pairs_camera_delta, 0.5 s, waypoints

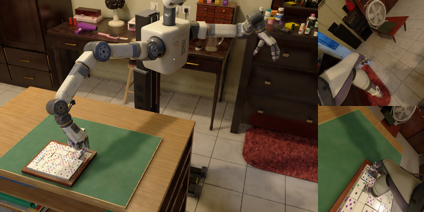R -371 189 1390, -24 79 57, 93 35 -9, 43, tips 15 17 124, 24 75 126, 6 76 126, -10 40 66, -21 39 60. L 600 -282 1732, -2 84 55, -80 -34 50, 96, tips 15 12 123, 21 -106 124, 4 -106 125, -13 -107 122, -28 -104 102. Base. Camera 1814, 2 -84 -55

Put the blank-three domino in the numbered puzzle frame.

R: position x=-26 y=-71 z=+89 rotation rx=+3.9 ry=-36.8 rz=-39.1 grip=+1 thumb thumb_x=+0 thumb_y=-1 thumb_z=+0 index index_x=+0 index_y=+0 index_z=+0 middle middle_x=+0 middle_y=+0 middle_z=+0 ring ring_x=+0 ring_y=+0 ring_z=-1 little little_x=+0 little_y=+0 little_z=+0 | L: position x=-1 y=-1 z=+0 rotation rx=+0.0 ry=+0.0 rz=-0.1 | base forward=+0 left=+0 turn_left=+0.0
